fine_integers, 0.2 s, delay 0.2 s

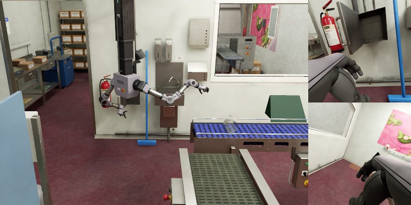R 655 -616 1159, 44 0 -90, 71 -61 35, 48, tips 15 15 124, 23 78 125, 5 78 125, -11 40 66, -27 38 60. L 281 451 642, 52 8 -85, -33 -90 -29, 47, tips 15 -16 124, 23 -77 125, 5 -77 126, -14 -78 121, -35 -78 109. Base. Camera -1858 -2538 2116, 63 70 -33, 74 -67 0
65494,-61573,115930,25789,12779,5921,4812,1526,1511,12416,2333,7823,12499,500,7824,12482,-1128,3976,6558,-2703,3758,5976,28108,45095,64200,-27858,6003,-7539,4675,1461,-1568,12423,2323,-7739,12545,500,-7748,12553,-1354,-7785,12137,-3452,-7783,10940,0,0,0

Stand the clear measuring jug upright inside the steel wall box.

65442,-61632,115909,25797,12788,5896,4843,1531,1480,12419,2324,7829,12497,500,7841,12486,-1127,3976,6549,-2681,3791,5915,28029,45019,64170,-27853,5997,-7538,4622,1461,-1668,12423,2342,-7771,12521,500,-7692,12542,-1380,-7765,12135,-3446,-7800,10939,-1441,-11481,-1274
